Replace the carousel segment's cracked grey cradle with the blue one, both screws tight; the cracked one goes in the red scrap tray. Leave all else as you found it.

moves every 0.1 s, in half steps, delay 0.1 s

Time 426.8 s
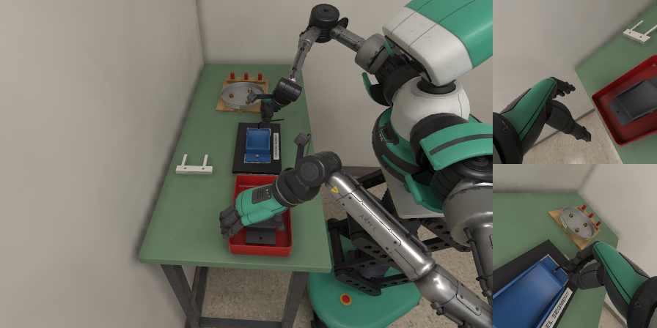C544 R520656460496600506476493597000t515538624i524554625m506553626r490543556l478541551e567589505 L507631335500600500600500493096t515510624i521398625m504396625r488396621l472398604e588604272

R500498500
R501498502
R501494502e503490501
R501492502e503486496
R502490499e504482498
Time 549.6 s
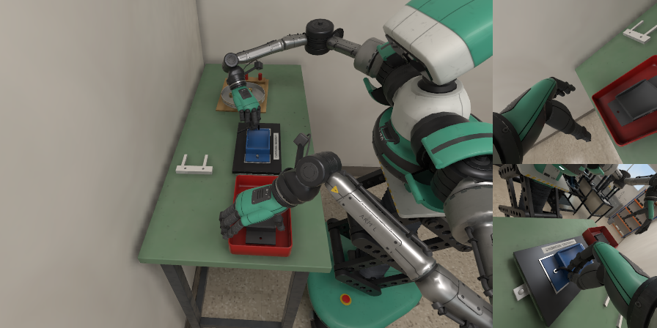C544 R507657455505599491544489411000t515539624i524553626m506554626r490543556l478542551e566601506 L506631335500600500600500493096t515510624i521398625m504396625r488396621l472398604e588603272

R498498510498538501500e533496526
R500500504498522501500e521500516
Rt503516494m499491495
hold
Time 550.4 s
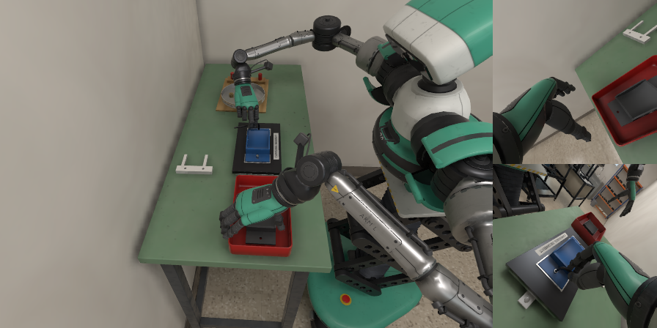C544 R507657457502599489523489403000t515539624i524553626m506554625r490543556l478542551e574600512 L507631335500600500600500493096t515510624i521398625m504396625r488396621l472398604e588603272

R499500512499548498500
R500498513500548500500
R503498510500538500500
R502500504500520500500
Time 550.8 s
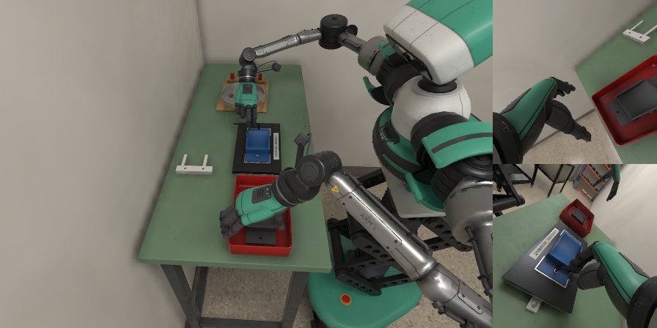C544 R506657459499599489495489401000t515539624i524553626m506554625r490543556l478542551e581600517 L507631335500600500600500493096t515510624i521398625m504396625r488396621l472398604e588603272

R500500500500506500500
R500500500
hold
hold
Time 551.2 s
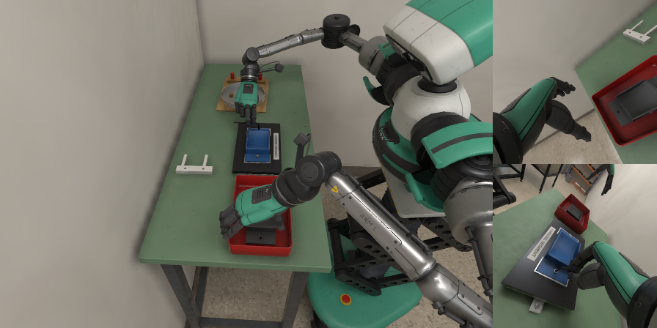C544 R506657459499599489489489401000t515539624i524553626m506554625r490543556l478542551e583600518 L506631335500600500600500493096t515510624i521398625m504396625r488396621l472398604e588603272

hold
R503500505500526500500
R503500512500550500500e552496524
R506498513498548501500e547494519
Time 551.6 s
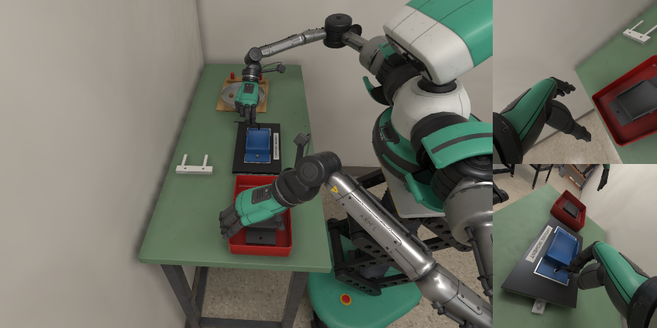C544 R506657460498599489477489403000t515539624i524553626m506554625r490543556l478542551e585601519 L506631335500600500600500493096t515510624i521398625m504396625r488396621l472398604e588603272

R506498508498536501500
R502500504500520500500
hold
hold
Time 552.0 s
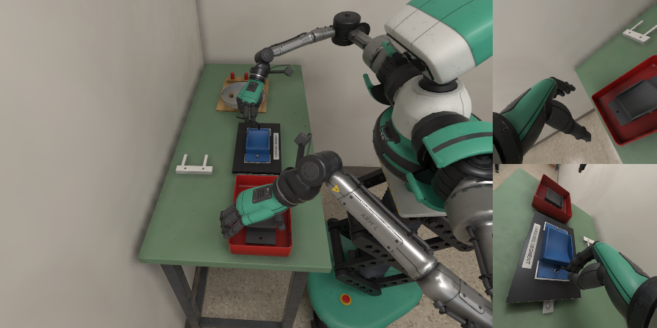C544 R507657461495599490456489411000t515539624i524553626m506554625r490543556l478542551e593600522 L507631335500600500600500493096t515510624i521398625m504396625r488396621l472398604e588603272

hold
hold
R505500506500526500500
R508500512500550500500
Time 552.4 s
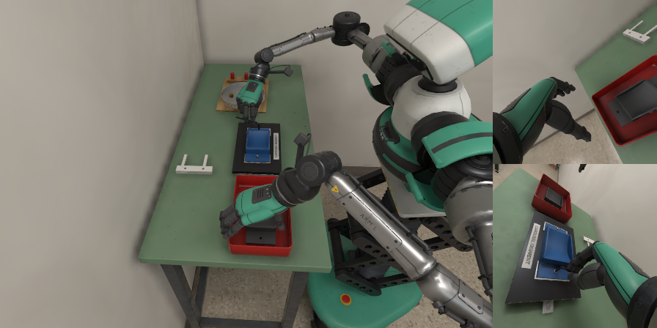C544 R507657461495599490454489412000t515539624i524553626m506554625r490543556l478542551e593600522 L507631335500600500600500493096t515510624i521398625m504396625r488396621l472398604e588603272

R509500509500548500500
R507498505500536500500
R504500503500520500500
Rt502516494
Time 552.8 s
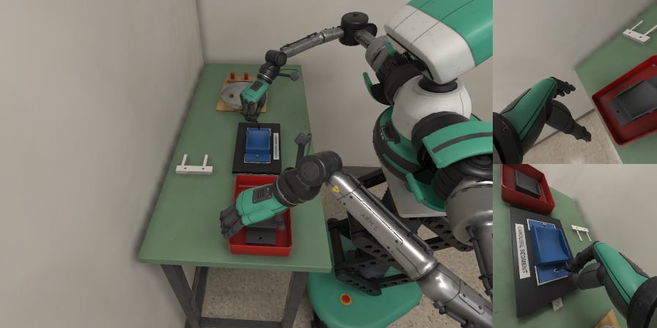C544 R508657463492599492429489431000t515539624i524553626m506554625r490543556l478542551e601601524 L507631335500600500600500493096t515510624i521398625m504396625r488396621l472398604e588603272

hold
hold
R506500504500526500500
R511500508500550500500
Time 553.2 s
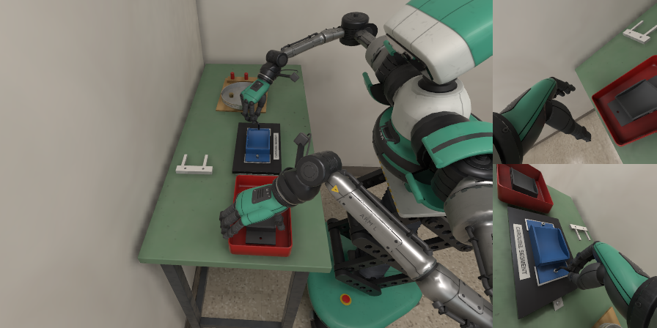C544 R508657464492599493427489433000t515539624i524553626m506554625r490543556l478542551e602601524 L507631335500600500600500493096t515510624i521398625m504396625r488396621l472398604e588603272

R512498507498548501500
R509500505498536501500
R504500503500520500500
hold
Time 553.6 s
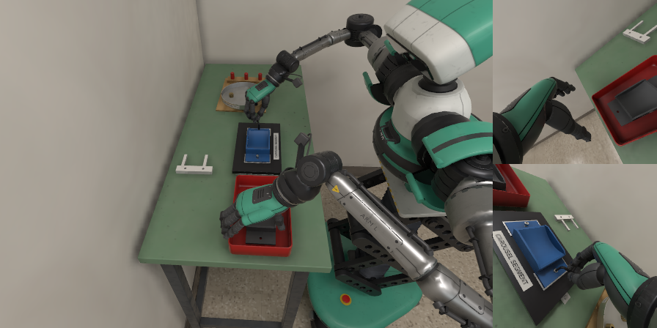C544 R510657465489599495409488459000t515539624i524553626m506554625r490543556l478542551e607603525 L507631335500600500600500493096t515510624i521398625m504396625r488396621l472398604e588603272

hold
hold
R507500501500526500500
R512500503500548500500
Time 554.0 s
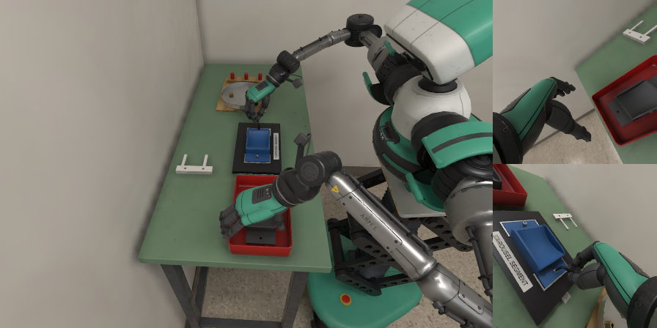C544 R510657465490599495408489462000t515539624i524553626m506554625r490543556l478542551e607603525 L507631335500600500600500493096t515510624i521398625m504396625r488396621l472398604e588603272

R512498503500548500500
R507500501500538500500
R503500501500520500500
hold
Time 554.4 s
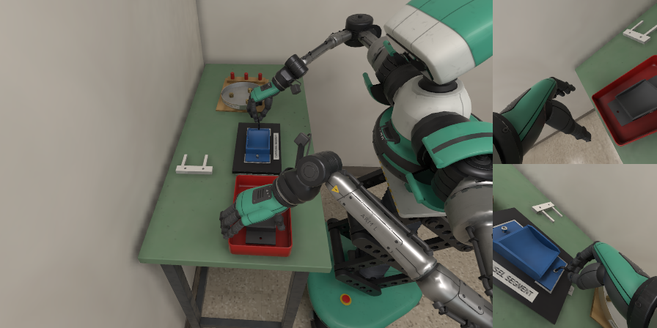C544 R512657465488599499401488493000t515539624i524553626m506554625r490543556l478542551e606603525 L507631335500600500600500493096t515510624i521398625m504396625r488396621l472398604e588603272

hold
R506498499502526499500
R513498498500550500500e467484496
R513498498500548500500e463480491
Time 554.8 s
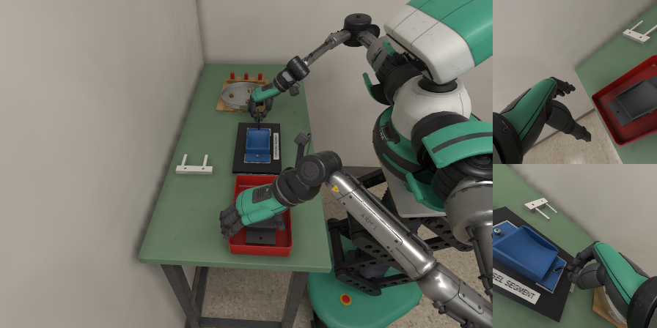C544 R514657466489599501401489506000t515539624i524553626m506554625r490543556l478542551e604602525 L507631335500600500600500493096t515510624i521398625m504396625r488396621l472398604e588603272

R508500498500536500500
R504500500500520500500
hold
R501500502502502499500
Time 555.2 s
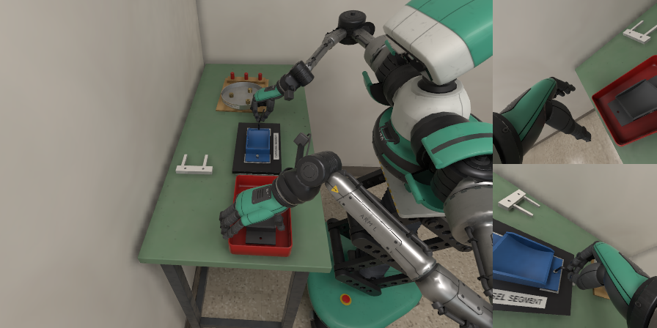C544 R515657465488599503405488528000t515539624i524553626m506554625r490543556l478542551e598600524 L507631335500600500600500493096t515510624i521398625m504396625r488396621l472398604e588603272

Rt501516494
hold
R500498500
hold
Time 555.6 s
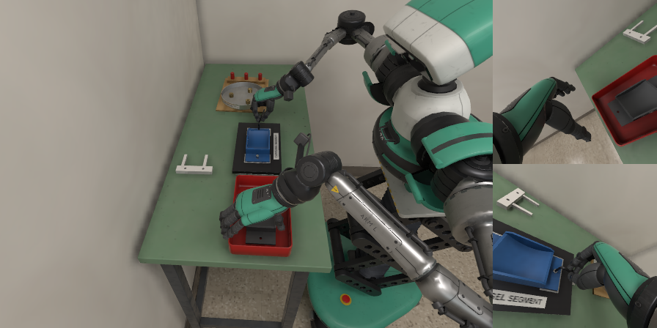C544 R515657466489599503405488528000t515539624i524553626m506554625r490543556l478542551e598599523 L507631335500600500600500493096t515510624i521398625m504396625r488396621l472398604e588603272

hold
R505500497499524498500
R511500495499548498500
R511500495500548500500
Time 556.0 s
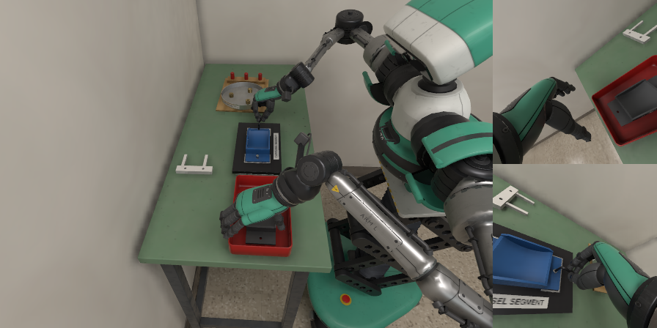C544 R516657465490599504409489540000t515539624i524553626m506554625r490543556l478542551e595599523 L507631335500600500600500493096t515510624i521398625m504396625r488396621l472398604e588603272

R508500494500536500500
R505500497500520500500
hold
hold
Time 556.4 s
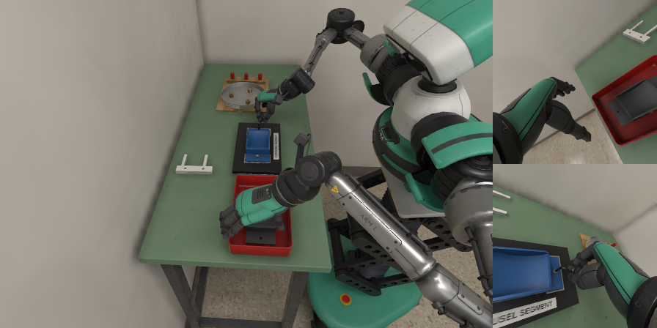C544 R517657465490599506420489559000t515539624i524553626m506554625r490543556l478542551e586596519 L507631335500600500600500493096t515510624i521398625m504396625r488396621l472398604e588603272

hold
R505498496500526500500
R507500492499550498500e438482463
R506500490501548497500e439482461
R505498493502536499500
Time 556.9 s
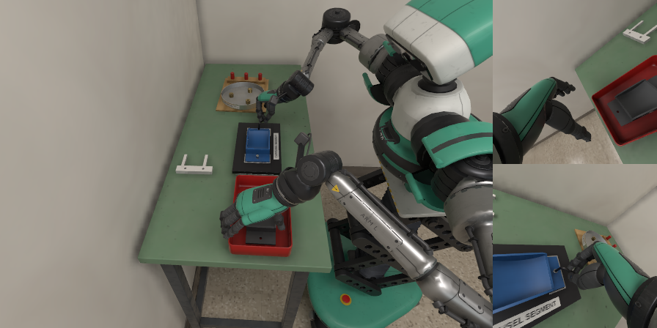C544 R518657464492599507432489572000t515539624i524553626m506554625r490543556l478542551e580595515 L507631335500600500600500493096t515510624i521398625m504396625r488396621l472398604e588603272

R505500496500520500500
hold
hold
hold
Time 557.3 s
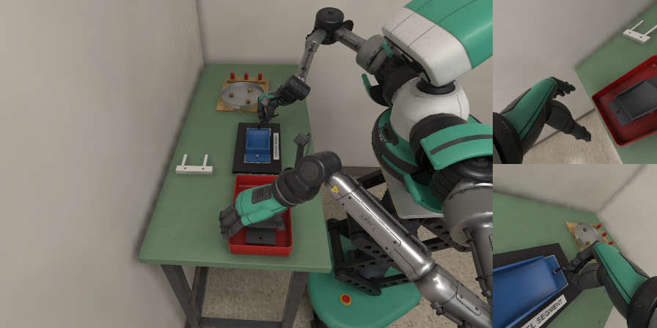C544 R519657463493599509445489583000t514539624i524553626m506554625r490543556l478542551e574594512 L507631335500600500600500493096t515510624i521398625m504396625r488396621l472398604e588604272

hold
R503500496500520500500
R504500494500536500500e465488470
R503500492499534498500e468476467
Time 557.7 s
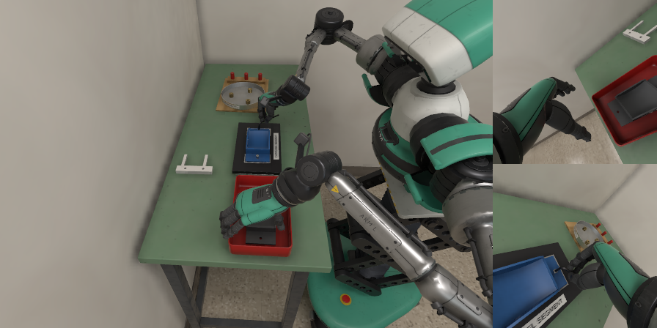C544 R519657463494599509450489586000t515539624i524553626m506554625r490543556l478542551e573594510 L507631335500600500600500493096t515510624i521398625m504396625r488396621l472398604e588604272

R503500492499526498500e476476474 Le502496499
R503502496500516500500
hold
hold
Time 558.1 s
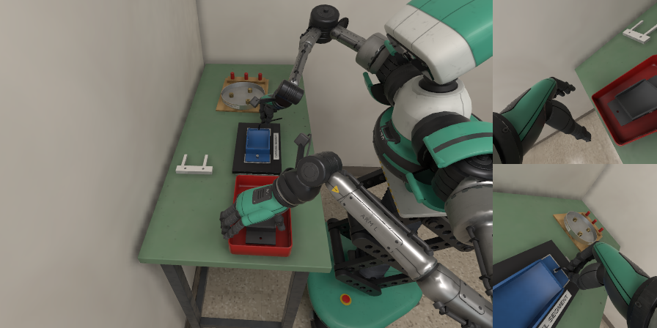C544 R520657461496599511468489594000t514539624i524553626m506554625r490543556l478542551e567590505 L507632335500600500600500493096t515510624i521398625m504396625r488396621l472398604e588603272

hold
hold
R499500503500488500500
R497500504500478500500
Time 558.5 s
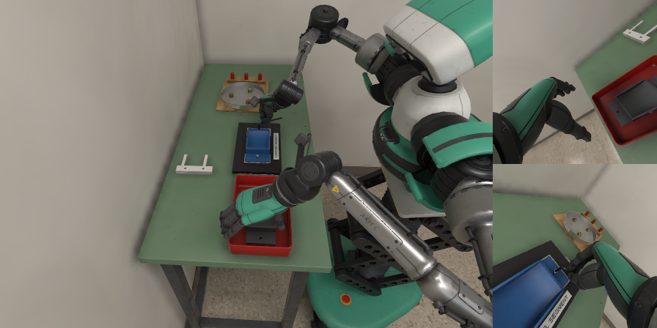C544 R520657461496599510468489594000t514539624i524553626m506554625r490543556l478542551e567590505 L507631335500600500600500493096t515510624i521398625m504396625r488396621l472398604e588603272

R498498505500480500500
R499500503500488500500t503516494
R498500501500494500500
hold
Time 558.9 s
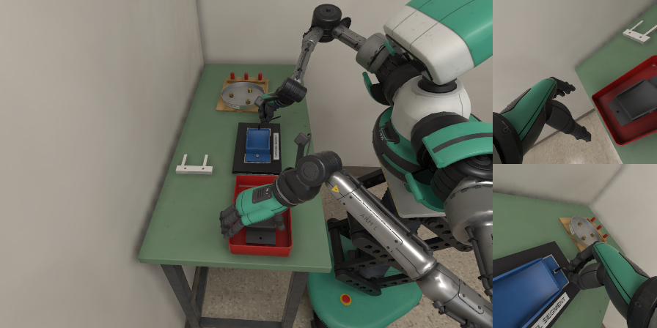C544 R519657462495599510456489589000t514539624i524553626m506554625r490543556l478542551e570590508 L507631335500600500600500493096t515510624i521398625m504396625r488396621l472398604e588603272

hold
hold
R499500503500492500500
R499500503500488500500
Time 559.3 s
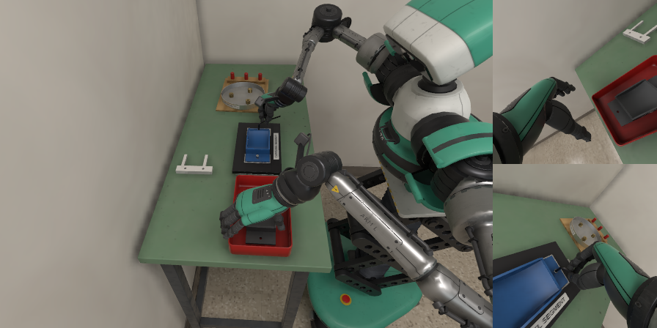C544 R519657462495599510455489589000t515539624i524553626m506554625r490543556l478542551e571590508 L507631335500600500600500493096t515510624i521398625m504396625r488396621l472398604e588603272

R502500499500506500500e496492495
R502500495500522500500
R499498498501504502500
R497498504500482500500
